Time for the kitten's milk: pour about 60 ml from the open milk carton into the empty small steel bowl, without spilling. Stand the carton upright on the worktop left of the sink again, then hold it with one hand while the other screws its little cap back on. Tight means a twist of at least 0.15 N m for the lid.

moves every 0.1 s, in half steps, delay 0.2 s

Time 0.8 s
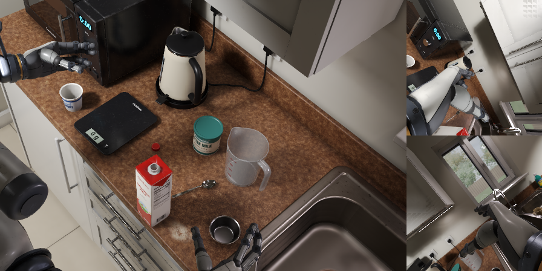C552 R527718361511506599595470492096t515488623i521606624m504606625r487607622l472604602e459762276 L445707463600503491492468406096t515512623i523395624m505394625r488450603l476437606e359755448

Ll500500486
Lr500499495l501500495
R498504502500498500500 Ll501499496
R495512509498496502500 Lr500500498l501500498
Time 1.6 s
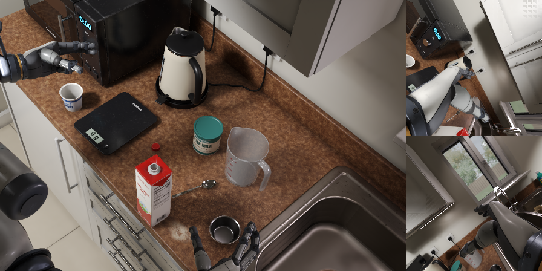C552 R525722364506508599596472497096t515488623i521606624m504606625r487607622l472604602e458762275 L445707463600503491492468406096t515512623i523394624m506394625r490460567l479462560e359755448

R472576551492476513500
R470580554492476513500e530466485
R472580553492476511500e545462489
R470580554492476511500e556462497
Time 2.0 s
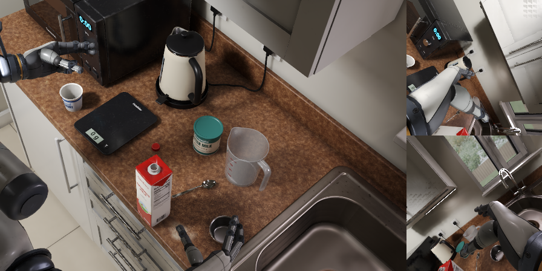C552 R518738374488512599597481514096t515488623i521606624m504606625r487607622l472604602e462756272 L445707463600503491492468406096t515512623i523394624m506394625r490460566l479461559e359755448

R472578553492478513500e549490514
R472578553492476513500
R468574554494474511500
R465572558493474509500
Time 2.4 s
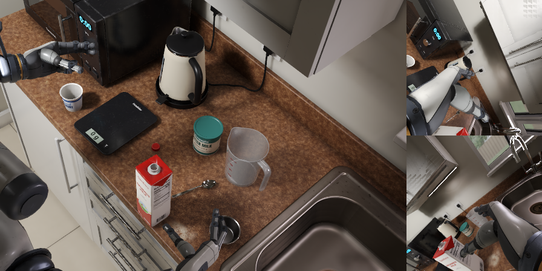C552 R511756386470516594594492532096t515488623i521606624m504606625r487607622l472604602e472756276 L445707463600503491492468406096t515512623i523394624m506394625r490460566l479461559e359755447

R467564558495476507500
R470550552496478503500
R474536541498482500500
R484522525498488500500
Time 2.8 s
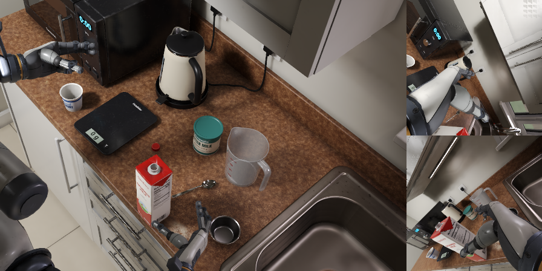C552 R504771399451517586587499549096t515488623i521606624m504606625r487607622l472604602e473768288 L445707463600503491492468406096t515512623i523394624m506394625r490460566l479461559e359755447

R492510513500494500500
R497502505500498500500
hold
R500500500
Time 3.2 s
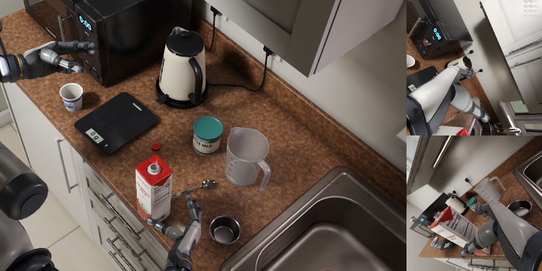C552 R500775404445517581583500556096t515488623i521606624m504606625r487607622l472604602e473771292 L445707463600503491492468406096t515512623i523394624m506394625r490460566l479461559e359755447

Rt500501500i500499500m500499500r500499500l500499500
R497502505t500505501i500495501m500495500r500495500l500497502
R492502513t500504501i500495501
R484504525t500504501m501500500r500496500l500497502
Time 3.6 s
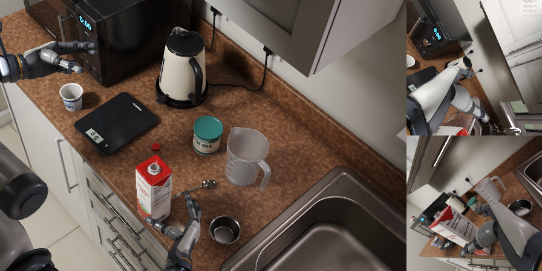C552 R500776404445517581583500556096t515489623i521604625m504606625r487606622l472603603e473771293 L445707463600503491492468406096t515512623i523394624m506394625r490460566l479461559e359755447

R476508538m500498500
R469510548t500501500
R469512548
R474510539
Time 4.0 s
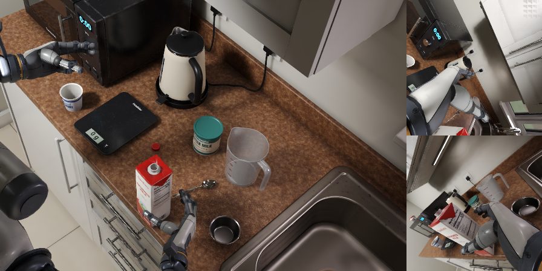C552 R496777411444517581583500556093t515493624i521600625m504602625r488601622l472600605e475773297 L445707463600503491492468406096t515512623i523394624m506394625r490460566l479461559e359755447

R483506529
R487504520
R494502511
R497502505
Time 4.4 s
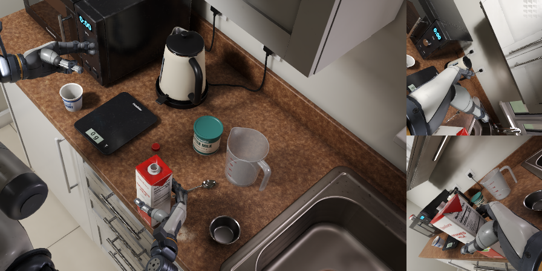C552 R491779419444517581583500556092t515493624i521600625m504601625r488601622l472600605e475776302 L445707463600503491492468406096t515512623i523394624m506394625r490460566l479461559e359755447

hold
hold
Rt500501500i500499500m500499500r500499500l500499500
Rt500506500i500495500m500495500r500495500l500496502
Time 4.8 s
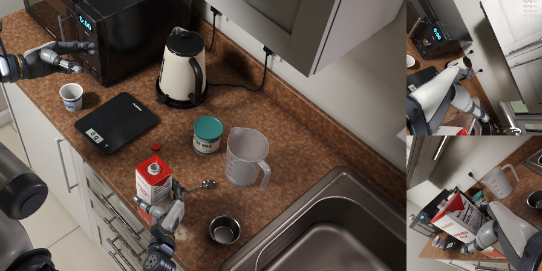C552 R490779420445517581583500556091t515494624i521600625m504600625r488601622l472599605e475776303 L445707463600503491492468406096t515512623i523394624m506394625r490460566l479461559e359755447

Ri500495500l500498501
Rt500506500i500495500m500495500r500495500l501500500
Rt500506500i500495500m500495500r500495500l501497501
Rt500506500i500495500m500495500r500495500l500495502
Rt500506500i500495500m500495500r500495500l499495502
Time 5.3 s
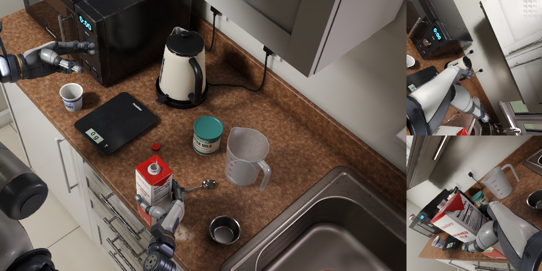C552 R490779420445517581583500556077t515501624i521593625m504594625r488594622l473596607e475776303 L445707463600503491492468406096t515512623i523394624m506394625r490460566l479461559e359755447

Rt500505500i500495500m500495500r500495500l499494501
Rt500505500i500495500m500495500r500495500l500496500
Rt499500500i500495500m500495500r500495500l500498500
Ri500501500m500495500r500499500l500505499
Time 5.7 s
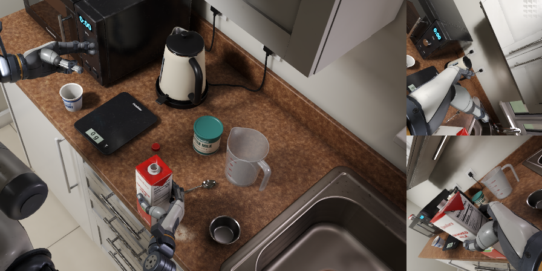C552 R490779420445517581583500556066t515506624i521587625m504588625r488588622l473586610e475776303 L445707463600503491492468406096t515512623i523394624m506394625r490460566l479461559e359755447

Rt500507500i500498500m500499500
Rt501517500i500494500m500499500r500499500
Rt501526498i500488500m500496500r500497500l499502499
Rm500494499
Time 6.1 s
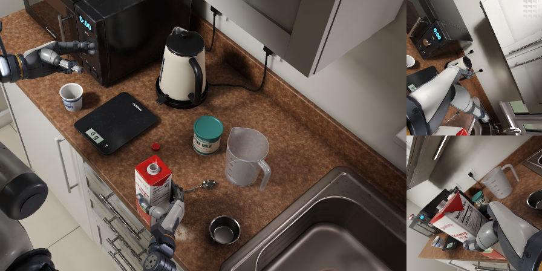C552 R490779420444517581583500556064t515507624i521586625m504587625r488587622l473588609e475776303 L445707463600503491492468406096t515512623i523394624m506394625r490460566l479461559e359755447

Rt501524497i500487499m500492499r500496500
Ri500486499
hold
Rr500496500
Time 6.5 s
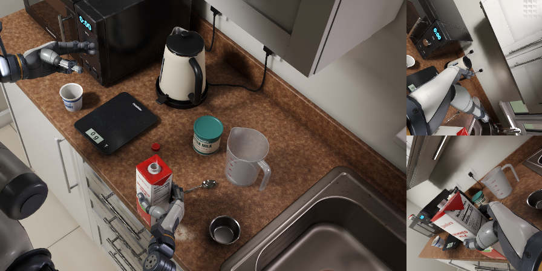C552 R490779420445517581583500556061t516509625i521585625m504586625r488587622l473586610e474776303 L445707463600503491492468406096t515512623i523394624m506394625r490460566l479461559e359755447

hold
R500492500
R500482500
R505466495497502505500
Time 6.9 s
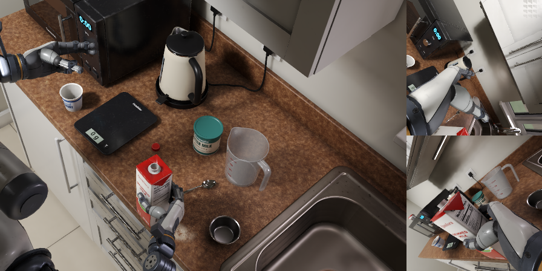C552 R490779420445518581583500556061t516509625i521585625m504586625r487586622l473586610e474776303 L445707463600503491492468406096t515512623i523394624m506394625r490460566l479461559e359755447

R514452486494504511500
R524452476489508520500
R529466467486510527500
R533480464484512529500
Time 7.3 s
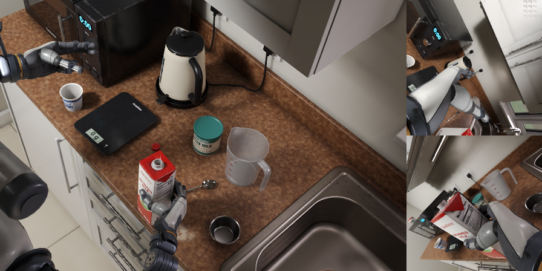C552 R493770417446517582584510553061t515509625i521585625m504586625r487587622l473586610e474776302 L445707463600503491492468406096t515512623i523394624m506394625r490460566l479461559e359755447

R533488464483512529500
R531494467483512531500
R531500469483512531500
R532508470483512531500
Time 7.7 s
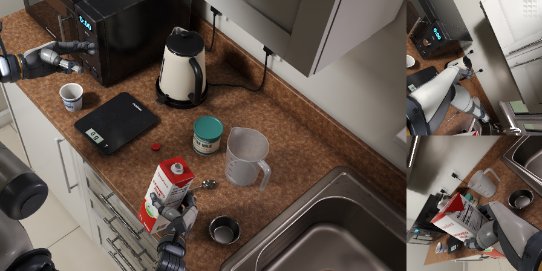C552 R500767409450516585584535542061t514509625i521585625m504586625r487587622l473586610e476773299 L445707463600503491492468406096t515512623i523394624m506394625r490460566l479461559e359755447

R532512470483512531500
R528516471483512531500
R528520473483512529500t505523497i499488499
R528524475483512529500
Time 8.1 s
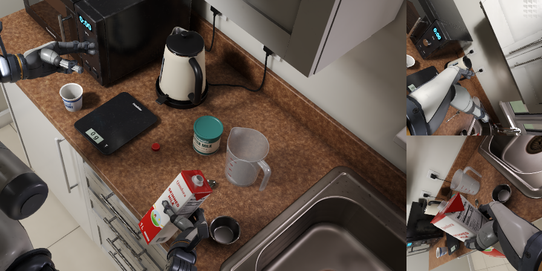C552 R507770402455516588576559529061t513509625i521585625m504586625r487587622l473587610e478770296 L446707463600503491492468406096t515512623i523394624m506394625r490460566l479461559e359755447

R528526475483512531500
R524524476484512529500
R523520478486510525500
R518516485489508520500
